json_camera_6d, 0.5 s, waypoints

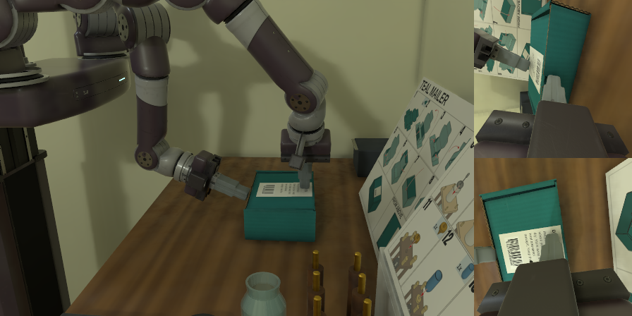R 143 47 930, 9 74 67, 99 1 -14, 0. L 13 75 954, 91 39 -15, -31 87 38, 0. Base. Camera 1225, -4 -95 -31
{"right": {"position": [0.143, 0.047, 0.930], "rotation": [0.109, -0.676, 0.729, 0.990, 0.008, -0.140], "gripper": 0.000}, "left": {"position": [0.013, 0.075, 0.954], "rotation": [-0.277, 0.304, -0.912, -0.311, 0.869, 0.384], "gripper": 0.000}, "base": [0.000, 0.000, 0.000]}

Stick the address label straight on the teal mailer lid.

{"right": {"position": [0.141, 0.051, 0.932], "rotation": [0.108, -0.676, 0.729, 0.990, 0.008, -0.139], "gripper": 0.000}, "left": {"position": [0.019, 0.079, 0.955], "rotation": [-0.279, 0.302, -0.912, -0.324, 0.864, 0.385], "gripper": 0.000}, "base": [0.000, 0.000, 0.000]}
